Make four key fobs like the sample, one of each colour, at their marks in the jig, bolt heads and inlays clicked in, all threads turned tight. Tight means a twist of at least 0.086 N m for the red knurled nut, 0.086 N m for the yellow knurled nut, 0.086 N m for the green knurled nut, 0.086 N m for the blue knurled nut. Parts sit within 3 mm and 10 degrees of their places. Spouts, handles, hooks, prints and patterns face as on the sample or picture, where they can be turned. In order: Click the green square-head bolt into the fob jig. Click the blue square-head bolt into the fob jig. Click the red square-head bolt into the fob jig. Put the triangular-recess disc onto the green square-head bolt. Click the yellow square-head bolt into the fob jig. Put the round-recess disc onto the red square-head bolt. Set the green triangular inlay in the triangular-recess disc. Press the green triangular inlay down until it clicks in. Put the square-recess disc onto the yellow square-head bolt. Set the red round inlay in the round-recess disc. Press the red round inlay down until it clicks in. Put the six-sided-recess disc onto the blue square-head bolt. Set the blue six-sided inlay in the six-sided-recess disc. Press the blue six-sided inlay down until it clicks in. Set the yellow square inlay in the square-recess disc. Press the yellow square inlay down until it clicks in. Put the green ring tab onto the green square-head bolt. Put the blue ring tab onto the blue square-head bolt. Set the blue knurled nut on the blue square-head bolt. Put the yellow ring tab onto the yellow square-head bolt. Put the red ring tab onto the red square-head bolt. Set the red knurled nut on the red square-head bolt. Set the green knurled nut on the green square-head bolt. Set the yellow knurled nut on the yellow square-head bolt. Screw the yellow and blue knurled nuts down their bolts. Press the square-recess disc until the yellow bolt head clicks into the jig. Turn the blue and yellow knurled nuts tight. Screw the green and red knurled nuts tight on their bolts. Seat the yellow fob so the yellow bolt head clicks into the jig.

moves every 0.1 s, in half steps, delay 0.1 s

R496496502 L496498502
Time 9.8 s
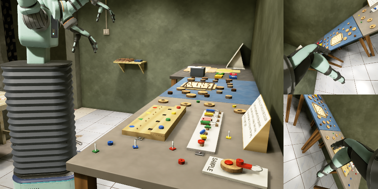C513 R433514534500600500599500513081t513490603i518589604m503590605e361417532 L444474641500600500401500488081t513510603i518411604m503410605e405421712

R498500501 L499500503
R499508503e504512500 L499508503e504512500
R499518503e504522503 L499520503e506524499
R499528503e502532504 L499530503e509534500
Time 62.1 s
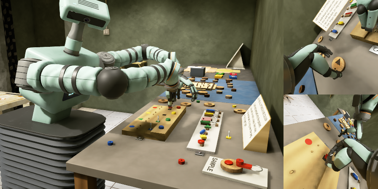C513 R531572501503600504534495594000t515531590i516544592m505536558e476531421 L553570531500600500416500554060t513497604i520424605m505424605e504519612

R496496495
hold
hold
hold
R497498499498500501500t501504498i500496498m500501499
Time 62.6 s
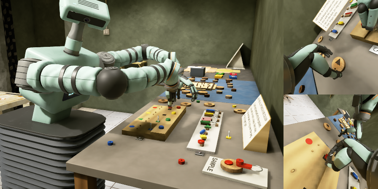C513 R531572500503600504534495594000t515531590i516544592m505536558e476531421 L553570530500600500416500554060t513497604i520424605m505424605e504519612

R497500499499498503500i500496497m500500498
R498500501499498503500t502505497i501495497m500500497
R497502499t501505498
R497502499m500500498
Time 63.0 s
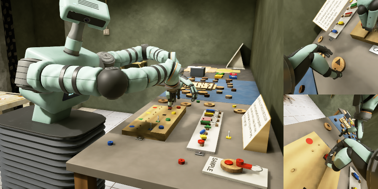C513 R531572500501600504533496594000t515531590i516544592m505537556e476531422 L553570530500600500416500554060t513497604i520424605m505424605e504519612

R496502500
R496502500500492500500
R496500500500486500500m500501499
R496498502500506500500
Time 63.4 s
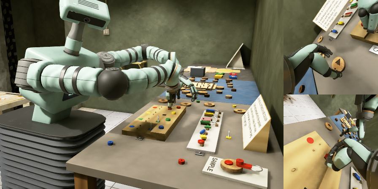C513 R531574500501600503531497595000t515532590i516544592m505537554e476532422 L553570530500600500416500554060t513497604i520424605m505424605e504519612

R498498501499524498500
R499498498501504497500
R501500497502480499500
R500500496500496500500e502500504
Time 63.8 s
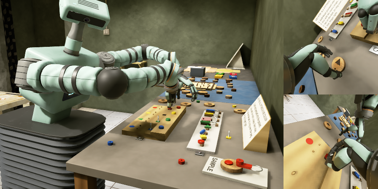C513 R531574501502600503534496594000t515532590i516544592m505538553e476531422 L553570530500600500416500554060t513497604i520424605m505424605e504519612

R496498497500520500500
R494498496500504500500
R495498498500478500500
R496500500500488500500
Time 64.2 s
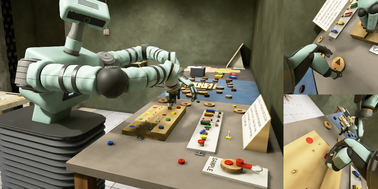C513 R531574500501600503534496594000t515532590i516544592m505538553e476530421 L553570530500600500416500554060t513497604i520424605m505424605e504519612

R498502501500508500500
R498504501500510500500
R496510502
R498516501
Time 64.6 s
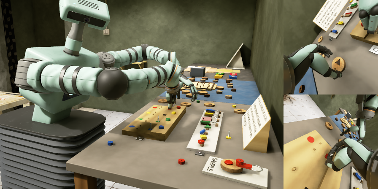C513 R531575500501600504533496594000t515531590i517544591m505538553e476532422 L553570530500600500416500554060t513497604i520424605m505424605e504519612

R498518501
R497520499
R498522501
R498526501
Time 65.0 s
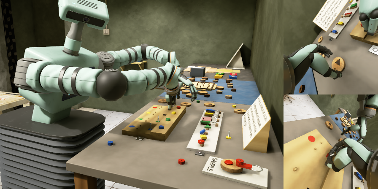C513 R531576500501600504533496594000t514531589i517544590m505538553e476532422 L553570530500600500416500554060t513497604i520424605m505424605e504519611

R498528501
hold
R498526501
R498518501
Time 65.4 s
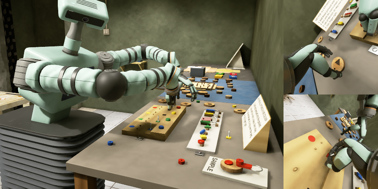C513 R531576500501600504533496594000t514530588i517543589m505538553e476533422 L552570530500600500416500554060t513497604i520424605m505424605e504519611

R498510501
R498500501
R497492499
R497492499
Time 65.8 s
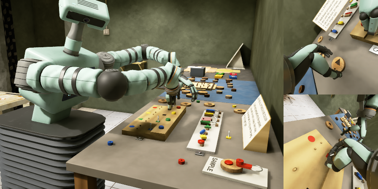C513 R531576500501600504533496594000t515531590i517543591m505538553e476532422 L553570530500600500416500554060t513497604i520424605m505424605e504519611

hold
hold
hold
Rt500504498i500497498m500500499
R498496501t500501499i500499499m500500499
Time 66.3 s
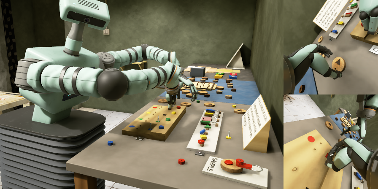C513 R531575500501600504533496594000t514531591i516543591m505538553e476532422 L553570530500600500416500554060t513497604i520424605m505424605e504519612

Rt500499500i500501500m500500501
Rt500499500m500500501
Rt500498500i500502500
Rt500498500i500503500
Rt500494501i499508500m500500501
Rt500495499m500499504
Rt500498499m500500505
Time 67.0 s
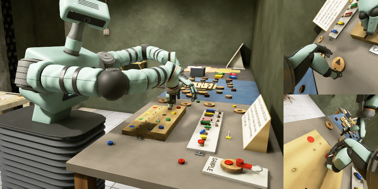C513 R531575500501600504533496594005t514525591i516549591m505538554e476532422 L553570530500600500416500554060t513497604i520424605m505424605e504519612

Rt500501499i499502500m500500505
R497496499m500500505
R497490499
R496482500
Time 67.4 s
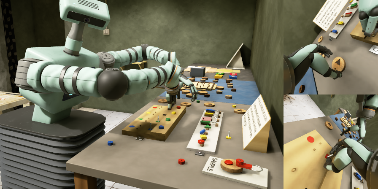C513 R531575500501600503533496594007t514525590i515553591m505537560e476532422 L553570530500600500416500554060t513497604i520424605m505424605e504519612

R496474500
R497468499
R499472498
R496480497
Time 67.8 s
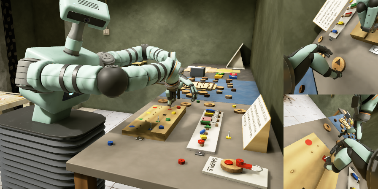C513 R531570500501600503533496594007t514525590i515553591m505537562e476529422 L553570530500600500416500554060t513497604i520424605m505424605e504519612

hold
R497494499
hold
hold
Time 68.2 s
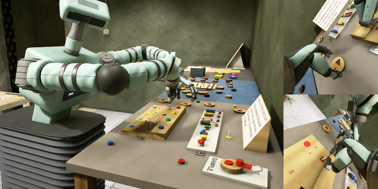C513 R531568500501600504533496594007t514525590i515553591m505537562e476528422 L553570530500600500416500554060t513497604i520424605m505424605e504519612

R497498499 L497504499
L497510499499502498500
L497518499
L497520499
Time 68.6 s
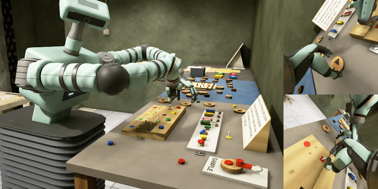C513 R531568500501600504533496594007t514525590i515553591m505537562e476528422 L553573530500600500416500555060t513497604i520424605m505424605e504520612

L497516499
L497512499
hold
hold
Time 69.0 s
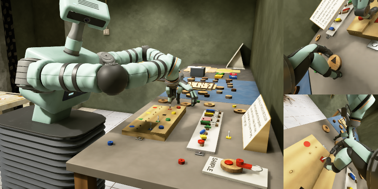C513 R531568500501600504533496594007t514525590i515553591m505537562e476528422 L553576530500600500416500554060t513497604i520424605m505424605e504521612

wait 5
Lt500494500i500504500m500505500
hold
Lt500494500i500504500m500505500
Lt500495500i500505500m500505500
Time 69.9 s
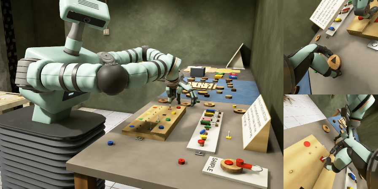C513 R531568500501600504533496594007t514525590i515553591m505537562e476528422 L553576530500600500416500554052t513492604i520428605m505428605e504521612

Lt500495500m500505500
Lt500500501i500505500m500499500
Lt500496500i500501500m500501500
Lt500491500i500502500m500503500
Lt501485498i500504499m500506499
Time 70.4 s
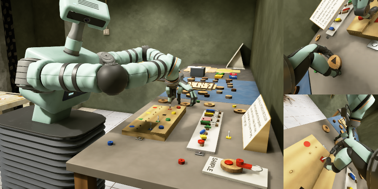C513 R531568500501600504533496594007t514525590i515553591m505537562e476528422 L553576530500600500416500554049t513491605i520431606m505430605e504521612

Li499505500m500506499
Li499507500m500507499
hold
hold
R502480490500506500500 L496476497500506500500
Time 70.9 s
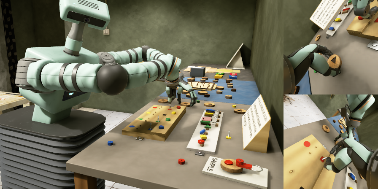C513 R531568500501600504533496594007t514525590i515553591m505537562e476528422 L553576530500600500416500554046t513489604i520430606m505430605e504521612

R509466478500514500500 L496454495500514500500
R521466456500530500500e488468479 L488438484500528500500
R534476432498544501500 L477434467500542500500
R542486417498552501500 L464446444500552500500
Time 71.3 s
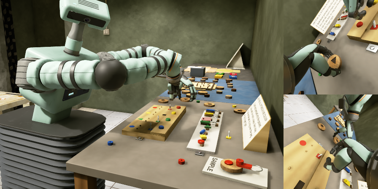C513 R534563495501600503544497590007t514525590i515553591m505537562e475523419 L552568529500600500423500564046t513489604i520431606m505430605e503519612

R548494410499558498500 L454466427500556500500
R550496407499560498500 L448482416500556500500
R550496407498560501500 L446492415500558500500
R549496408498560501500 L446494415498558501500
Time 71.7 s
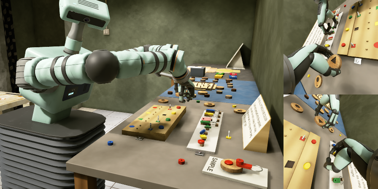C513 R545562476502600502577497563007t514525590i515553591m505537562e470517412 L543560514500600500455500589046t513489604i520431606m505430605e510520605

R549496408498560501500 L446496415498556501500e545520427
R549496408498558501500 L445496413500556500500e543520419
R548498406498558501500 L446498415500558500500
R549502408498560501500 L446498415500558500500
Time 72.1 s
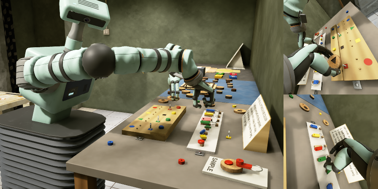C513 R558562453501600501598499518007t514525590i515553591m505537562e469514412 L530560493500600500503500600046t513489604i520431606m505430605e521526585

R549508412497560499500 L446496415500556500500
R541520424497554499500 L444498416500556500500
R529532441498546501500e525524541 L445500418498556501500
R515536466498534501500e522522536 L451506426498552501500
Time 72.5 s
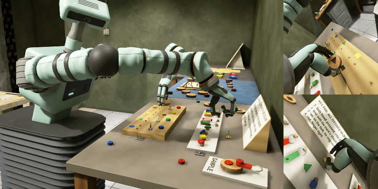C513 R568565435500600501597500476007t514525590i515553591m505537562e474516419 L518560474500600501546499589046t513489604i520431606m505430605e526530562

R506532488499524498500 L460512440500544500500
R498518501499512498500 L472516460499532498500
L483518479497522499500
L492512493
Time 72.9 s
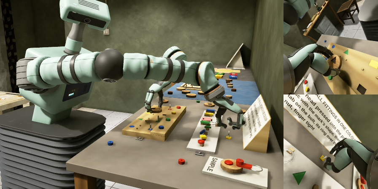C513 R570571431500600501592500461007t514525590i515553591m505537562e475518421 L511563463500600501569499572046t513489604i520431606m505430605e525533549

hold
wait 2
L498496501
hold
R496498502
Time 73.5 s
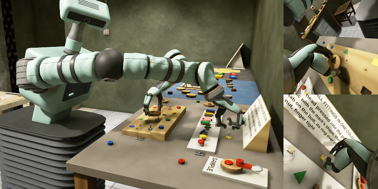C513 R570571432500600500592500462007t514525590i515553591m505537562e475518421 L510565462500600500572500569046t513489604i520431606m505430605e525535547

R495498504 L499496503
hold
hold
hold
L496498502502502499500
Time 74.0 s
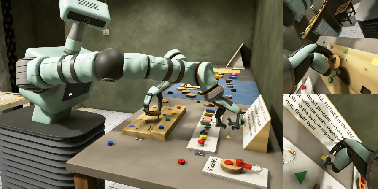C513 R569571432500600500592500462007t514525590i515553591m505537562e475518422 L511565462500600500572500569046t513489604i520431606m505430605e525534548

L496500502
L496500502
L498502501
L498502501
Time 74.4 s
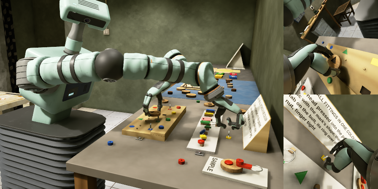C513 R569571432500600500592500462007t514525590i515553591m505537562e475518422 L510566462500600501573500569046t513489604i520431606m505430605e525535547

L498502501
L498504501
L496506502
hold
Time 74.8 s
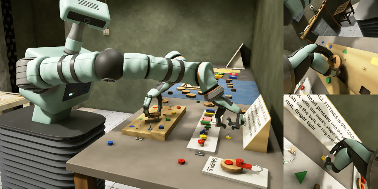C513 R569571432500600500592500462007t514525590i515553591m505537562e475518422 L510567462500600500573500569046t513490604i520431606m505430605e525535547

hold
hold
hold
L498500501
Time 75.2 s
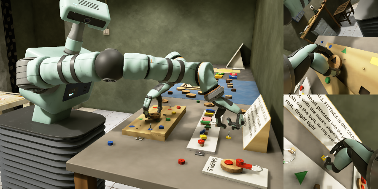C513 R570572432500600500592500462007t514525590i515553591m505537562e475518422 L510567462500600501573500569046t513490604i520431606m505430605e525536548

L498504501
L498508501
L498510501
L498510501
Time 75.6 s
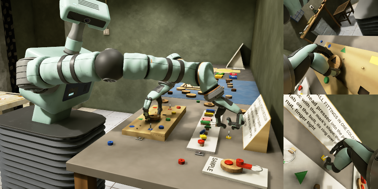C513 R569571432500600500592500462007t514525590i515553591m505537562e475518422 L510569462500600501573500569046t513490604i520431606m505430605e525537548

L498508501
L498506501
L498504501
hold
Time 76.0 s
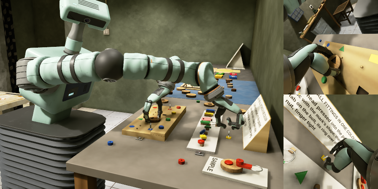C513 R569571432500600500592500462007t514525590i515553591m505537562e475518422 L510571462500600501573500569046t513490604i520431606m505430605e524538548

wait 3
L496500502
hold
hold
L498500501t500490499i500505499m500505499
Lt500497500i500502500m500502500
Lt500501500i500499500m500499500
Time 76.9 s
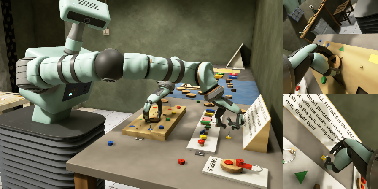C513 R569572432500600500592500462007t514525590i515553591m505537562e475518422 L510572462500600500572500569047t513490604i520431605m505430605e524539548

Lt500501500i500498500m500498500
Lt500501500i500497500m500497500
Lt500502500i500497500m500497500
Lt500506500i500493500m500493500
Li500492500m500493500
Li500492500m500493501
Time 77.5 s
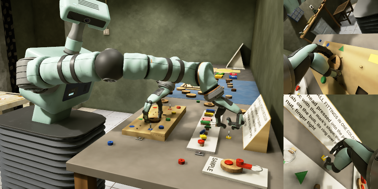C513 R569572432500600500592500462007t514525590i515553591m505537562e475518422 L510572463500600500573500569059t513496604i520425606m505425605e524539548

Lt500501500i500495500
L497498499i500499500
L497490499i500503500
L498482501
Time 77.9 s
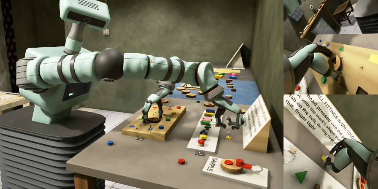C513 R569571432500600500592500462007t514525590i515553591m505537562e475518422 L510571462500600500573500569064t513498604i520421606m505422606e524539548

L498472501m500501500
L496468502m500503500
L498472501
L498478501
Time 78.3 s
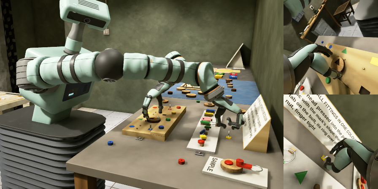C513 R569571432500600500592500462007t514525590i515553591m505537562e475518422 L510566462500600500573499569062t513497604i520423606m505423606e525535547

hold
Lm500501499
hold
hold
R496502502500502500500
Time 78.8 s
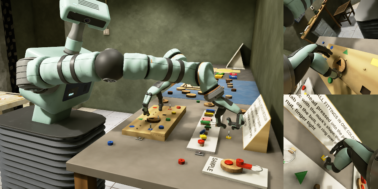C513 R569572432500600500592500462007t514525590i515553591m505537562e475518422 L510565462500600501573500569061t513497604i520423606m505424605e525534547

R496510502
R498518501
R498522501
R496518502
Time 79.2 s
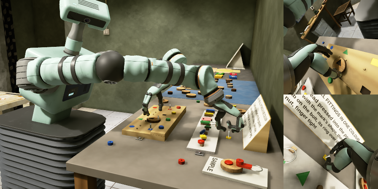C513 R570576432500600500592500461007t514525590i515553591m505537562e476520422 L510565462500600501573500569061t513497604i520423606m505424605e525534547

R496510500
R496502500
hold
R496498502
hold
